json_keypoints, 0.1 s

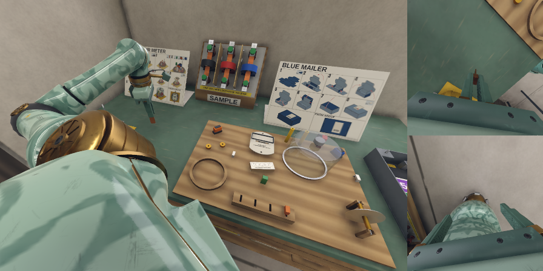R 168 -253 440, -1 0 -100, -63 -78 0, 110. L 195 602 1016, 1 -1 -100, -42 -91 0, 11. Base. Head 58 44. Camera 112 70 1369, 38 61 -69, 85 -52 0
{"right": {"points": [168.6, -253.1, 560.4, 208.5, -202.3, 440.2, 126.8, -303.4, 440.7]}, "left": {"points": [193.2, 603.0, 1136.0, 188.2, 587.7, 1016.0, 201.3, 615.6, 1015.9]}, "base": [0.0, 0.0, 0.000], "head": [1.019, 0.767]}

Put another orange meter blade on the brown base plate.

{"right": {"points": [168.3, -253.3, 560.3, 208.1, -202.4, 440.1, 126.4, -303.5, 440.6]}, "left": {"points": [145.7, 647.1, 1139.6, 145.2, 637.8, 1019.5, 148.7, 657.5, 1019.6]}}
